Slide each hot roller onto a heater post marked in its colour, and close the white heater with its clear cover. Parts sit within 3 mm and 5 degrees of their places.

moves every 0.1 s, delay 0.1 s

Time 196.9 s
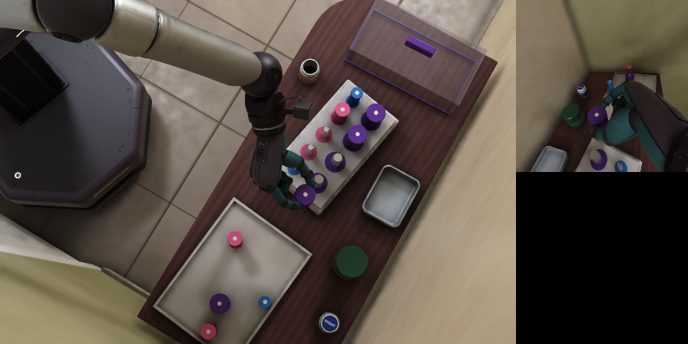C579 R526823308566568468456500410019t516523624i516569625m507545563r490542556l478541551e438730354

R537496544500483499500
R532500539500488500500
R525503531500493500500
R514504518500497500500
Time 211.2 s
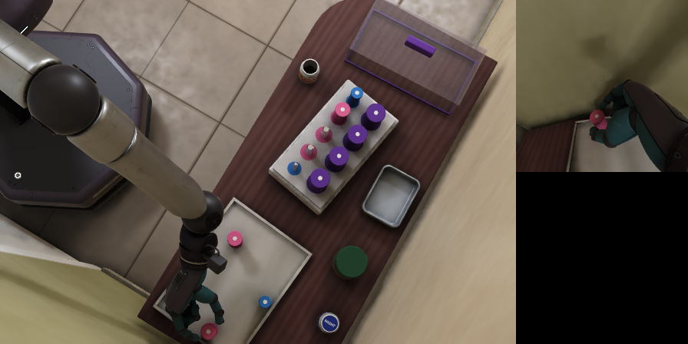C579 R477848241544564437418499443020t515522624i515571625m506543575r490540566l478539559e431750324

R500503499t500503500i500495500
Rt500503500i500495500
R499500500t500503500
R498499500t500503500i500495500
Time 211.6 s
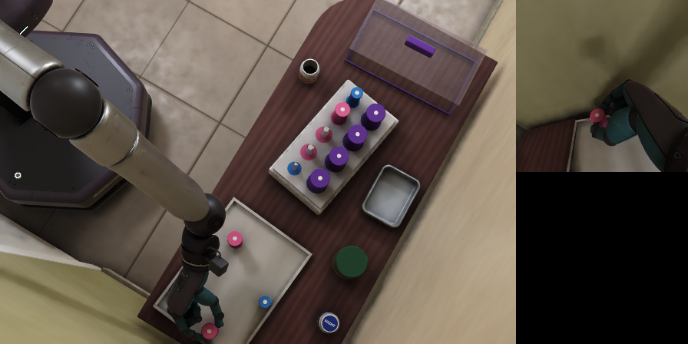C579 R478849241544564437418500443015t516525624i515567626m506543575r490540566l478539559e431751324

R498497500t499500500i500499500
R498492500t500505499i501493498m500500499r500500499
R499480501t500511497i501488496m500500497r500500497l501501497
R501466503500499500500t502515496i502486495
R507455513500498500500i502487496m500500497r500500497e495463513
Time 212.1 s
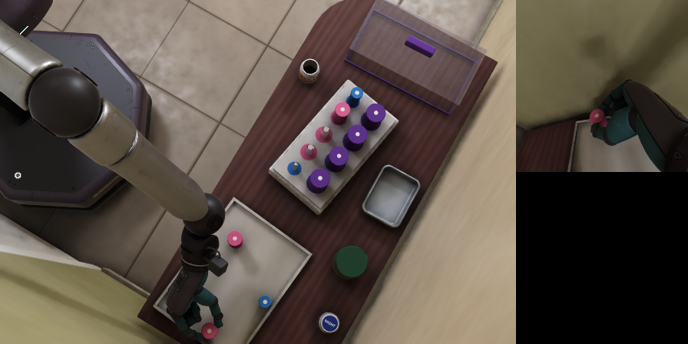C579 R478844241544564437418500443013t515526624i515564625m506543572r490540564l479539557e430747324

R513451525500496500500t502515496m500500497r500500497l501501498
R522458541500492500500m500500497l501500498
R527470550500488500500m500500497r500500497l500500498
R531481556500484500500i501486496m500500497r500500497l500500498
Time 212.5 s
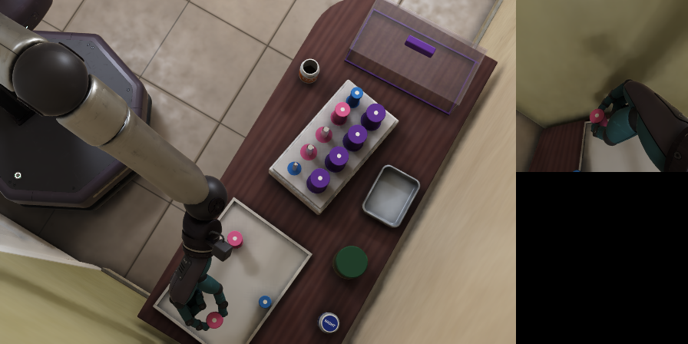C579 R485830253549564441423500437013t515526624i516565625m506543569r490540561l479540555e429733332

R532487557500482500500
R533489558500480500500t502514497m500500497r500501497l500501498
R532490558500480500500
R532490558500480500500m500500497l500501498
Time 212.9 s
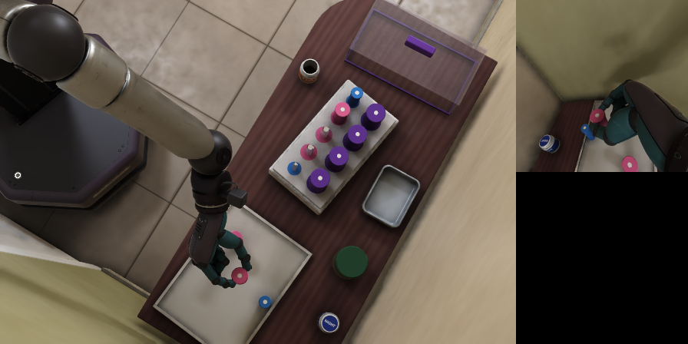C579 R497826274561564453439500421013t516526624i515565625m506543565r490541558l478541553e430726341

R532490558501480500500
R533490558501480500500m500501498r500501499l500501499
R533490558500480500500e502490523
R533490558500480500500
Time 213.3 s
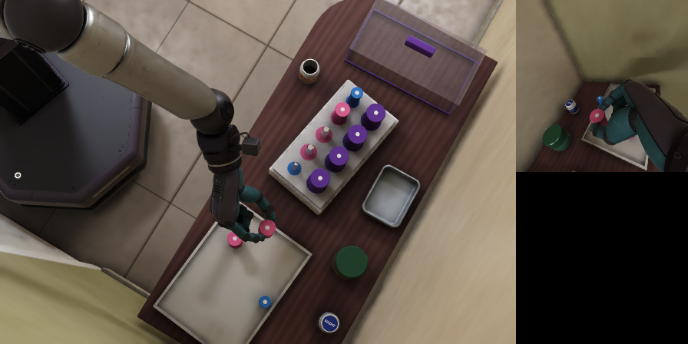C579 R507823292569565467457500410013t516526624i515565625m506544563r490541557l478542551e430721349

R533490557500481499500t501514496m500501500r500501499
R533491557500481499500
R533495557500481499500
R533501558500483500500
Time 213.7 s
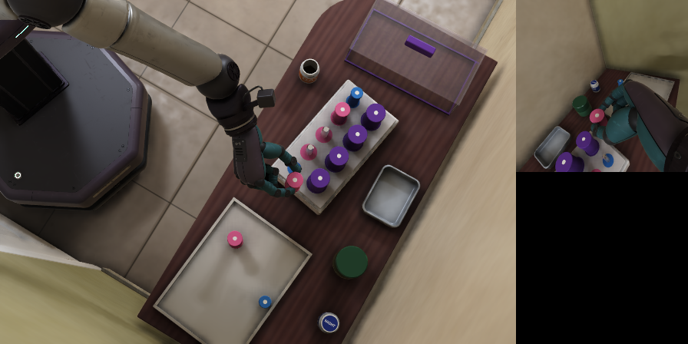C579 R521820316575564486482500402013t516526624i515565625m506545563r490542556l478542551e431719355

R532506556500487500500
R528510550500491500500
R522511540
R512508523
